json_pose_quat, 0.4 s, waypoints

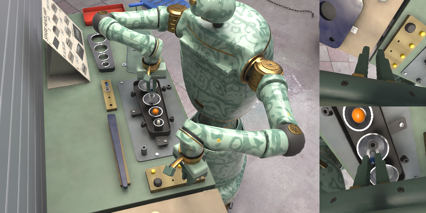R 356 -85 126, 0 -1 -100, 83 -56 0, 11. L 541 339 173, 0 0 -100, -14 -99 0, 15. Base. Camera 967 732 1083, -43 -54 -72, -78 62 0
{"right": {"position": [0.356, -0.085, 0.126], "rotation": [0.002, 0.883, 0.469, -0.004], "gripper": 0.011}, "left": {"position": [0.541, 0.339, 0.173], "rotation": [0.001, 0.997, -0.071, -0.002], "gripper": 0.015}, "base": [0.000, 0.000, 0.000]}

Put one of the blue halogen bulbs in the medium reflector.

{"right": {"position": [0.357, -0.085, 0.115], "gripper": 0.000}}
